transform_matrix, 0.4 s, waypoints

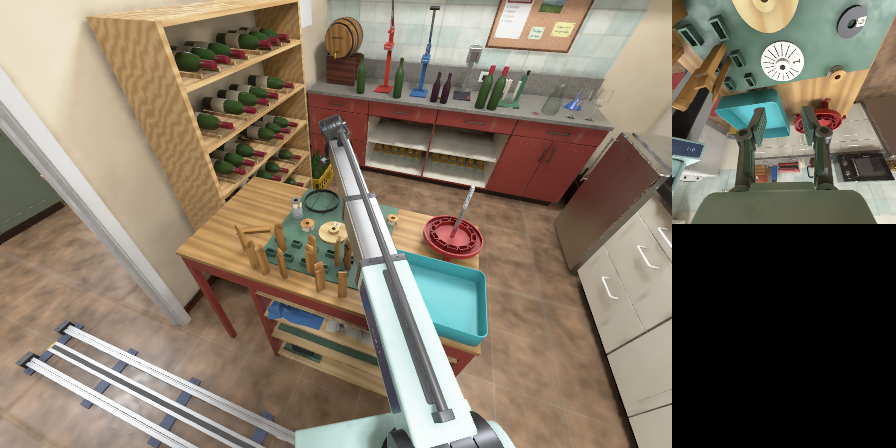R 807 -30 249, -25 -31 -92, 78 -63 0, 46. Base. Camera 37 157 828, 72 -11 -69, -15 -99 0
matrix: 0.573 0.780 -0.250 0.807 0.715 -0.625 -0.314 -0.030 -0.401 0.001 -0.916 0.249; gripper: 0.046
base: 0.000 0.000 0.000

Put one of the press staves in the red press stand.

matrix: 0.374 0.903 -0.214 0.844 0.786 -0.431 -0.444 0.125 -0.492 -0.002 -0.870 0.217
